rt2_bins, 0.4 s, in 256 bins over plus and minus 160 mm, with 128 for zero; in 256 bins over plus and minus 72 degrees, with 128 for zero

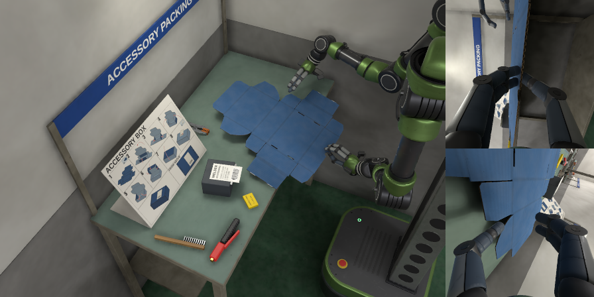R 607 -230 906, 28 84 -47, -26 54 80, 51, tips 0 -35 145, 12 34 147, -12 34 147. L 357 -51 796, 97 -25 7, 8 2 -100, 0, tips 0 7 145, 12 -7 145, -12 -7 147. Base. Camera 114 1199 2259, 34 -55 -76, -88 -47 -5

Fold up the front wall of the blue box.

0 128 129 113 128 128 128 149 128 128 128 128 128 128 128 128 128 130 136 118 128 122 129 254 128 128 128 128 128 128 128 128 128 128 128 128
